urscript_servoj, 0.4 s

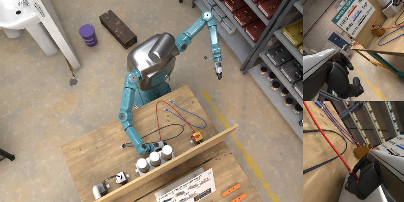R joints 69 48 -41 54 111 -76 -93, 631 -359 45, 31 20 -93, 16 95 26, 2, tips 19 33 107, 18 56 108, 6 45 63. L joints 39 110 -30 132 80 -20 17, 478 339 179, 36 -5 -93, -81 47 -34, 14, tips 18 -27 106, 17 -67 108, 6 -43 74. Torso joints 201. Base. Camera 894 -593 1897, -32 20 -93, 61 79 -3
servoj([1.2082, 0.8446, -0.7151, 0.9488, 1.9368, -1.3221, -1.6263]) # right
rq_move(249) # right
set_thumb([0.019, 0.033, 0.107]) # right
set_index([0.018, 0.056, 0.108]) # right
set_middle([0.006, 0.045, 0.063]) # right
servoj([0.6754, 1.9261, -0.5308, 2.3108, 1.3880, -0.3411, 0.2910]) # left
rq_move(219) # left
set_thumb([0.018, -0.027, 0.106]) # left
set_index([0.017, -0.067, 0.108]) # left
set_middle([0.006, -0.043, 0.074]) # left
set_torso([0.201])
set_base([0.000, 0.000, 0.0000])

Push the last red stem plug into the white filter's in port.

servoj([1.2085, 0.8479, -0.7147, 0.9561, 1.9329, -1.3176, -1.6266]) # right
rq_move(255) # right
set_thumb([0.020, 0.050, 0.098]) # right
set_index([0.022, 0.040, 0.098]) # right
set_thumb([0.017, -0.026, 0.106]) # left
set_middle([0.006, -0.043, 0.073]) # left
set_base([0.000, 0.000, -0.0004])
